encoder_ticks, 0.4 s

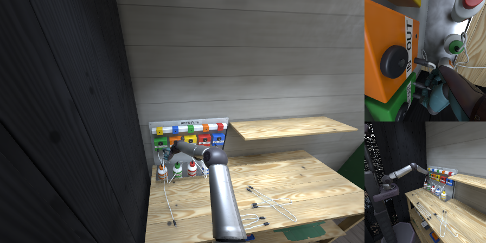R joints 8 70 33 54 3 31 113, 806 202 238, 54 82 -21, 0 -25 -97, 0, tips 18 37 106, 18 58 108, 6 43 74, -10 40 66, -21 39 59. Torso joints 831. Base. Camera 35 142 925, 87 -11 -47, -13 -99 0
2139,2847,2420,2663,2082,2403,3335,0,18,37,106,18,58,108,6,43,74,-10,40,66,-21,39,59,831,0,0,2048

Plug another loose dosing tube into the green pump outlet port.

2139,2846,2420,2663,2082,2403,3335,0,20,53,96,22,40,97,6,43,69,-10,40,61,-20,40,56,831,0,0,2048
